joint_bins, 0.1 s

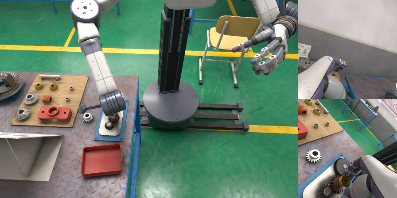R joints 74 45 -103 60 99 -100 -170, 493 -412 839, 0 1 -100, -100 -8 0, 23, tips 16 27 124, 22 67 126, 4 65 125, -12 60 122, -27 63 110. L joints 42 22 -28 107 -123 48 -132, 603 -5 1183, 9 -89 -44, -93 8 -36, 96, tips 15 12 123, 21 -106 124, 4 -106 125, -13 -107 122, -28 -104 102. Torso joints 751. Base. Camera 1004 -337 1547, -62 10 -78, 15 99 0

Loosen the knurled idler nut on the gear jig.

128 127 128 125 129 127 129 28 128 120 130 129 133 129 128 131 129 128 128 128 128 129 128 128 128 128 128 128 128 128 255 128 128 128 128 128 128 128 128 128 128 128 128 128 128 128 128 128 128 128
